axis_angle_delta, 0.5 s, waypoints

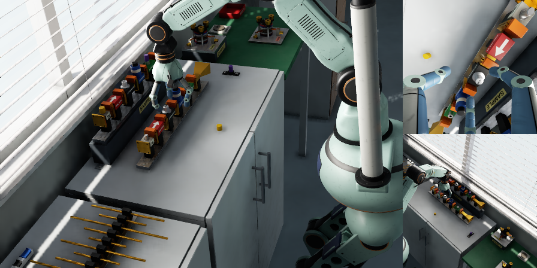R 529 53 121, 0 -1 -100, 100 0 0, 82, tips 0 -48 147, 41 26 147, -44 26 149. Base. Camera -125 1326 1002, 33 -74 -58, -93 -35 -9

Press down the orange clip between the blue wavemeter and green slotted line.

position: 0.0 -1.0 1.6; rotation: 0.66 0.73 -0.18 0.2; gripper: 7.1; thumb: 0.0 0.5 0.0; index: -0.3 -0.4 0.0; middle: 0.5 -0.4 -0.3
base: 0.0 0.0 0.0
